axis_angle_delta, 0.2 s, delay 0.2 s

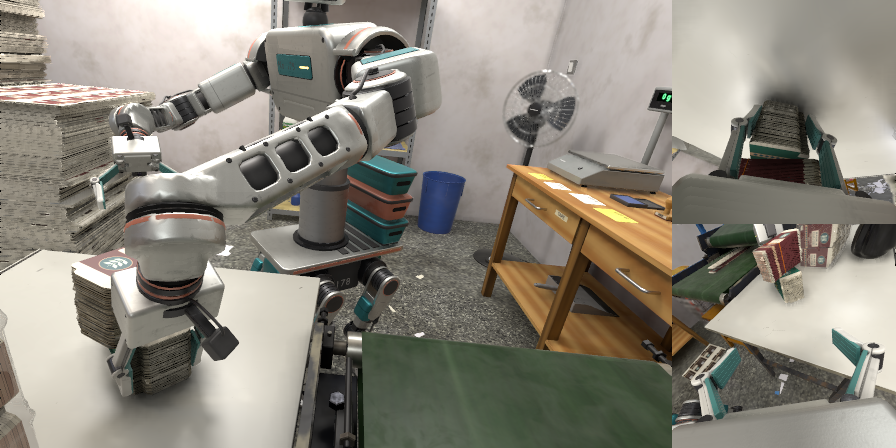R 590 180 109, 6 86 -50, 100 -7 0, 144. L 632 592 27, 6 -37 -93, 98 17 0, 75. Camera 673 1030 413, -52 -76 -38, -84 53 9

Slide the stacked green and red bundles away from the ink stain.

right position: 0.0 0.0 0.0; rotation: 0.63 -0.72 0.29 0.1
left position: 0.1 0.8 0.0; rotation: 0.00 0.00 1.00 0.5; gripper: 6.5
